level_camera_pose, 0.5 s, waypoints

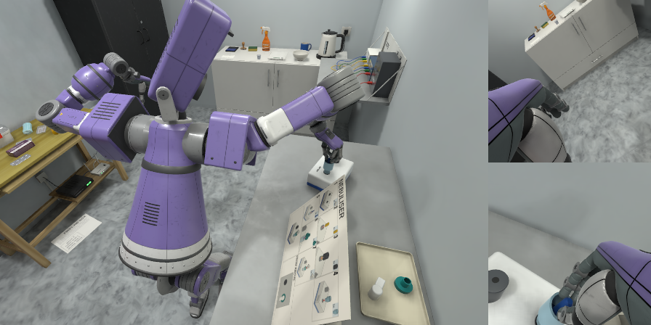R 328 652 762, 4 100 -2, 78 -4 -63, 10, tips 15 35 124, 23 60 125, 6 60 125, -10 43 56. L -469 507 1060, 0 100 0, -29 0 -96, 96, tips 15 12 123, 21 -106 124, 4 -106 125, -13 -107 122. Base. Camera 814, -2 66 75, 100 4 0
R582663440504600498578496437010t500500500i500500500m500500500r500500500 L383627515500600500471500404096t500500500i500500500m500500500r500500500 B500500500

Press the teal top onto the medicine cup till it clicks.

R590654430503600498569496428037t500485500i500513500m500513500r500497509
